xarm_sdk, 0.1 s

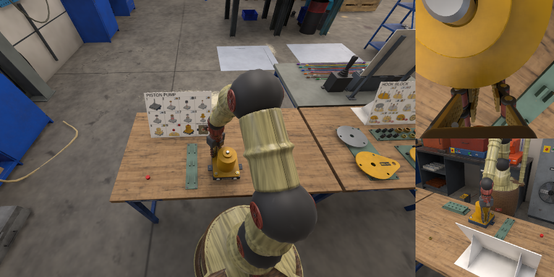R 507 -90 910, 0 0 -100, -30 95 0, 18. Base. Camera 46 160 1737, 56 -25 -79, -40 -92 0
arm.set_servo_cartesian([507.0, -90.3, 909.6, -179.8, -0.1, -162.6])
arm.set_gripper_position(119)
base.move(0.0, 0.0, 0.0)

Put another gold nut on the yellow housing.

arm.set_servo_cartesian([507.8, -89.5, 910.1, -179.8, -2.8, -161.9])
arm.set_gripper_position(215)
base.move(0.1, 0.1, 0.0)
